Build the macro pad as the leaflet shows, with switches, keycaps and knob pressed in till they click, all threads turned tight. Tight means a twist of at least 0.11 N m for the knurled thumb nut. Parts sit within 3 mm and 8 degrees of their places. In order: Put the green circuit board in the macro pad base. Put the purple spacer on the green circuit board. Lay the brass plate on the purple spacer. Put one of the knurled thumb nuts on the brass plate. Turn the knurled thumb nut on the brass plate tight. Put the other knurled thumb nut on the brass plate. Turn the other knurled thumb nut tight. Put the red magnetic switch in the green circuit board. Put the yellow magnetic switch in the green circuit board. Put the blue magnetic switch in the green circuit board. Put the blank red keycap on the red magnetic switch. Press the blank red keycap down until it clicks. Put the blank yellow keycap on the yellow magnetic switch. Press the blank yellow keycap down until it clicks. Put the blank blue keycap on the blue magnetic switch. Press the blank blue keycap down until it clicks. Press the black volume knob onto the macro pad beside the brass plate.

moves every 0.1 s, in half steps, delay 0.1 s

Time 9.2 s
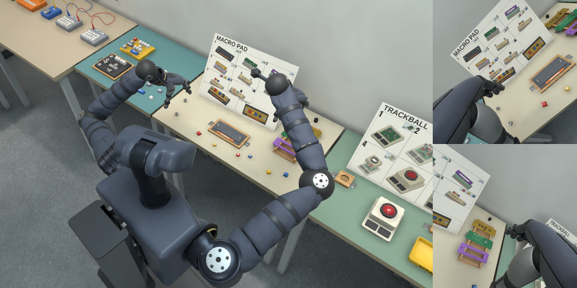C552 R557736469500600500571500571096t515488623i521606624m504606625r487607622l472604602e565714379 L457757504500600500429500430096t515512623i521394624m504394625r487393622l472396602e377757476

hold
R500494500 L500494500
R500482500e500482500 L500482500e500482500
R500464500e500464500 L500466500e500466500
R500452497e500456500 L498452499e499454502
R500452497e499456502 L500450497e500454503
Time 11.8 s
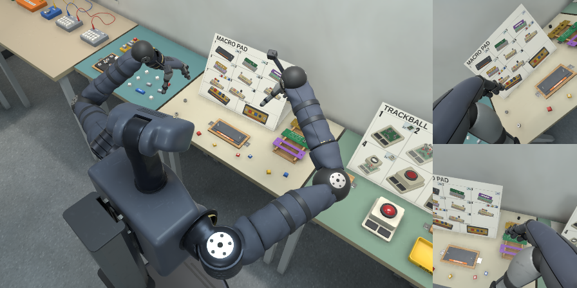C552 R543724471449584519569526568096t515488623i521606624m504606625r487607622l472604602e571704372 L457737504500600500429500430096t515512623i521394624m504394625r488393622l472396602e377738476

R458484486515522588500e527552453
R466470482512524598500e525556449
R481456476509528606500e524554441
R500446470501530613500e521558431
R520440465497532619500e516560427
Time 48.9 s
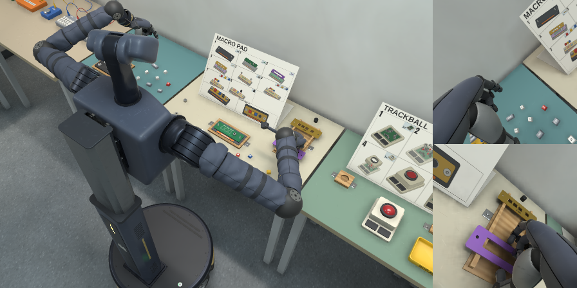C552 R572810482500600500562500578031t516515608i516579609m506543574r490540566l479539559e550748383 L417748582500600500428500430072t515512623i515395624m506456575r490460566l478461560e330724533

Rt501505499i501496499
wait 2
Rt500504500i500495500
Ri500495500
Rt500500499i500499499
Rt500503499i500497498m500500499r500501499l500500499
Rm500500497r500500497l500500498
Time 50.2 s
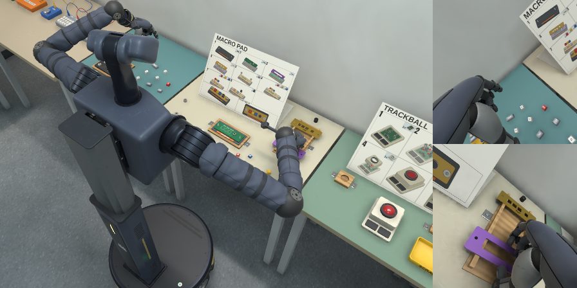C552 R572809482500600500562500578024t517520607i517574608m506543569r490540562l479540555e550748383 L417748582500600500428500430072t515512623i515395624m506456575r490460566l478461560e330724533

R500476500t500508498i501493498m500500497r500501497l500500498
R500480500t500509497i501491497m500500497l500500498
hold
Rm500501498r500501498l500501498
hold
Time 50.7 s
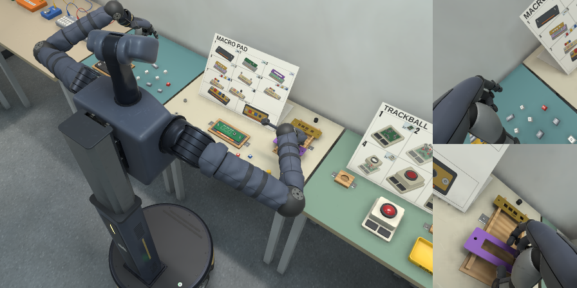C552 R572805482500600500562500578024t517520607i516574608m506544565r490541558l479541552e551745383 L417748582500600500428500430072t515512623i515395624m506456575r490460566l478461560e330724533

hold
R496476502m500501498r499501499
R486458505
R462464514502500501500
R435482524
R414492533502498504500
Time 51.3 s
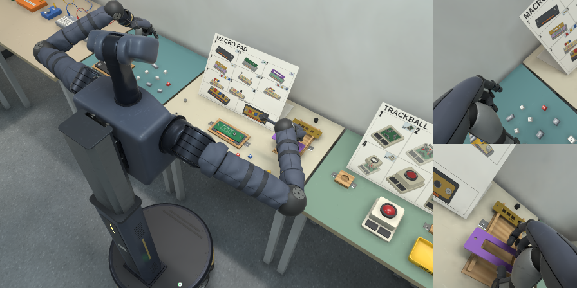C552 R568798484499600500562500578025t517520607i516574608m506545563r490542557l478541551e552744383 L417747582500600500428500430072t515512623i515395624m506456575r490460566l478461560e330724533

R398498537504498505500
R392500539504500505500
R389500540504500505500
R389500543505498506500e479552559
R390500541505498506500e475550564
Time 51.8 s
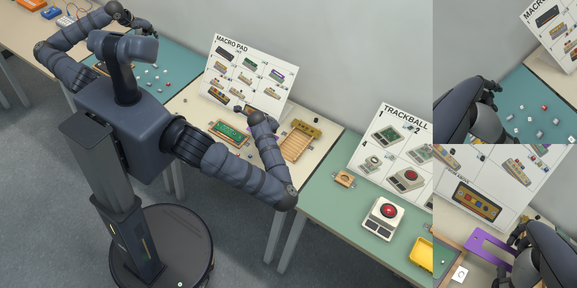C552 R540797494495600504562500579025t517520607i516574608m506545562r490542557l478541551e548757395 L417747582500600500428500430072t515512623i515395624m506456575r490460566l478461560e330724533

R396500537504498505500e469550566
R404502536502498504500e465548564
R421510529502498504500e466540552
R440520521e471532536
R465532511e478522513
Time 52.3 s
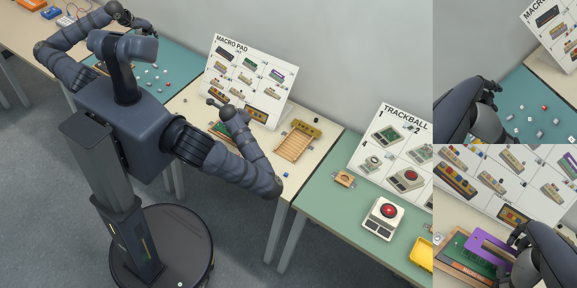C552 R513798504491599507560500580025t517520607i516574608m506545562r490542557l478541551e540770411 L417748582500600500428500430072t515512623i515395624m506456575r490460566l478461560e330724533

R486536505502500501500e487512498
R497524500
R501508498
hold
hold
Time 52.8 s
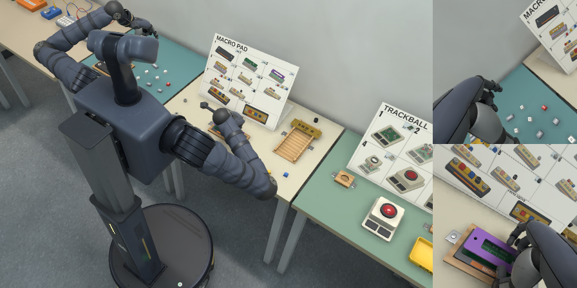C552 R509805506490599508560500580025t517520607i516574608m506545562r490542557l478541551e537773413 L417748582500600500428500430072t515512623i515395624m506456575r490460566l478461560e330724533

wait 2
R501504498
R501508498502500501500
R500510500
R500508500
R500506500
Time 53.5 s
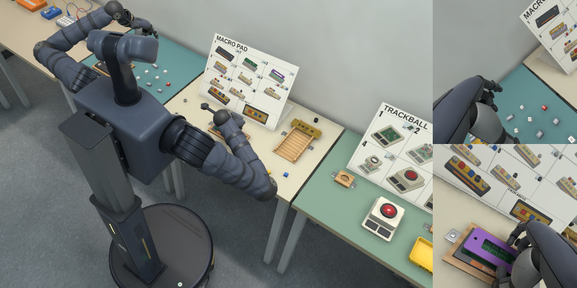C552 R509806506490599508560500580025t517520607i516574608m506545562r490542557l478541551e537774411 L417748582500600500428500430072t515512623i515395624m506456575r490460566l478461560e330724533

R502506501
R500504500
R500502497
R500502497
R498502499
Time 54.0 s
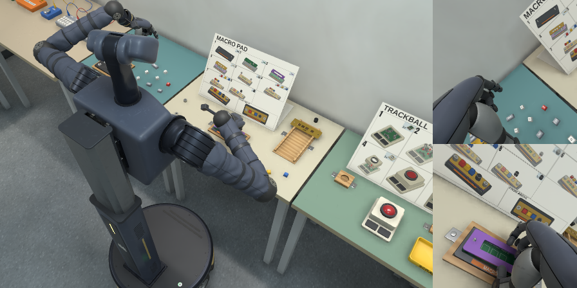C552 R509807506490599508560500580025t517520607i516574608m506545562r490542557l478541551e536774411 L417748582500600500428500430072t515512623i515395624m506456575r490460566l478461560e330724533

hold
R499504502
R500506503
R500508500
R501510498
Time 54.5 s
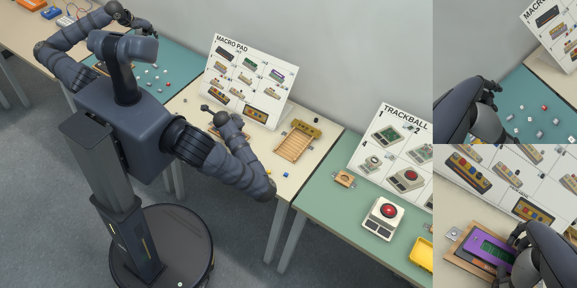C552 R509808506490599508560500580025t517520607i516574608m506545562r490542557l478541551e536774411 L417747582500600500428500430072t515512623i515395624m506456575r490460566l478461560e330724533

R502510501
hold
R500504500t499509498r500501499
hold
hold
R500502500t499506498i501493498
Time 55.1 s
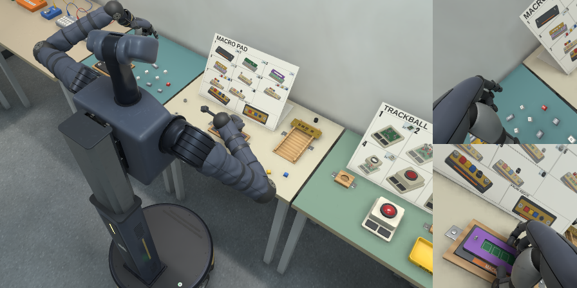C552 R509809506490599509560499580025t517520607i516573608m506545562r490543556l478541551e536775410 L417748582500600500428500430072t515512623i515395624m506456575r490460566l478461560e330724533

R500500500t500502500i501498500
R500498500t500499500i500501500
R500492500t499498500i500503500
R503472500t499496500i499504500
R506452499t499495501i499505501m500499504r500498504l500500502
R522448497m500498507r500499504l500499503
R545456493498500499500t500499501m500499508r500497504l501497504
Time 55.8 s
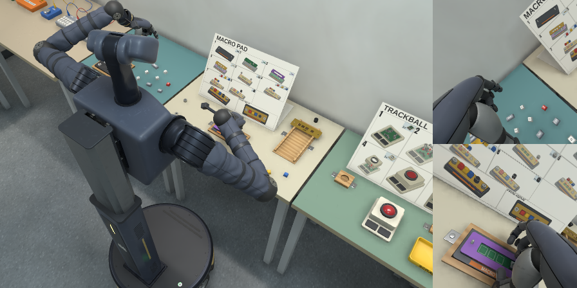C552 R509804506490599509560499580030t516516607i516577608m506545563r490542557l478541552e537773412 L417747582500600500428500430072t515512623i515395624m506456575r490460566l478461560e330724533

R573474489497500498500m500500507r500499505l501498505
R592492486497500498500m500500505r500499505l500500503e537454460
R606498484497500498500r500500504l500500503e537450453
R613500481498500496500e532454454
R613500481496502495500r500500502e525458459
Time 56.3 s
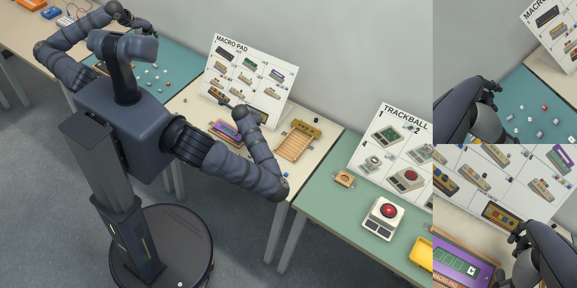C552 R530798503492599506560500580032t516515608i516579609m506543574r490540564l478539558e546763404 L417747582500600500428500430072t515512623i515395624m506456575r490460566l478461560e330724533

R613498484496502495500l501500501
R613498491496502495500
R614500500496502495500
R613500516498500496500
R608500532498500496500
